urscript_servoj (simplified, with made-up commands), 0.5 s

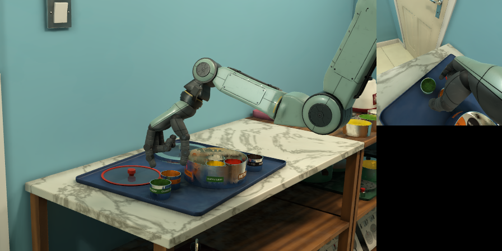R joints -12 15 92 21 -83 -11, 578 214 99, -27 15 -95, 85 51 -16, 44, tips 19 13 148, 19 99 150, 8 53 90, -13 49 80. Torso joints 762. Base. Camera -486 1218 566, 68 -69 -24, -71 -71 3
servoj([-0.2110, 0.2539, 1.6011, 0.3676, -1.4526, -0.1856])
rq_move(158)
set_thumb([0.019, 0.013, 0.148])
set_index([0.019, 0.099, 0.150])
set_middle([0.008, 0.053, 0.090])
set_ring([-0.013, 0.049, 0.080])
set_torso([0.762])
set_base([0.000, 0.000, 0.0000])

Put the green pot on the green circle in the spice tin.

servoj([-0.2556, 0.2527, 1.5426, 0.3839, -1.3777, -0.0716])
set_middle([0.008, 0.053, 0.089])
